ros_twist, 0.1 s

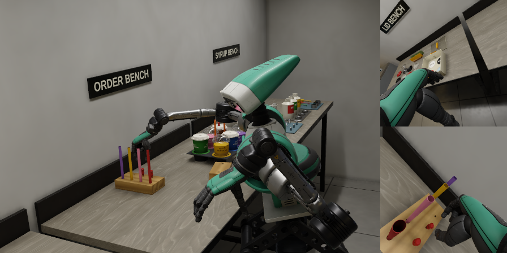R 612 -284 127, 0 0 -100, 100 -10 0, 17, tips 15 24 125, 15 69 125, 6 44 74, -10 40 66, -21 39 59. L 196 521 260, 0 0 -100, -100 0 0, 96, tips 15 12 123, 21 -106 124, 4 -106 125, -13 -107 122, -28 -104 102. Base. Camera 133 1493 751, 13 -96 -26, -99 -12 -5

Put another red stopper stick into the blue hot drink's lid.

right_twist: {linear: {x: 0.006, y: 0.007, z: -0.032}, angular: {x: -0.01, y: 0.02, z: 0.02}}
right_gripper: {position: 0.017}
right_thumb: {thumb_x: 0.000, thumb_y: 0.000, thumb_z: 0.000}
right_index: {index_x: 0.000, index_y: 0.000, index_z: 0.000}
right_middle: {middle_x: 0.000, middle_y: 0.000, middle_z: 0.000}
right_ring: {ring_x: 0.000, ring_y: 0.000, ring_z: 0.000}
right_little: {little_x: 0.000, little_y: 0.000, little_z: 0.000}
left_twist: {linear: {x: 0.000, y: 0.000, z: 0.000}, angular: {x: 0.00, y: 0.00, z: 0.00}}
left_gripper: {position: 0.096}
left_thumb: {thumb_x: 0.000, thumb_y: 0.000, thumb_z: 0.000}
left_index: {index_x: 0.000, index_y: 0.000, index_z: 0.000}
left_middle: {middle_x: 0.000, middle_y: 0.000, middle_z: 0.000}
left_ring: {ring_x: 0.000, ring_y: 0.000, ring_z: 0.000}
left_little: {little_x: 0.000, little_y: 0.000, little_z: 0.000}
cmd_vel: {linear: {x: 0.000, y: 0.000}, angular: {z: 0.00}}
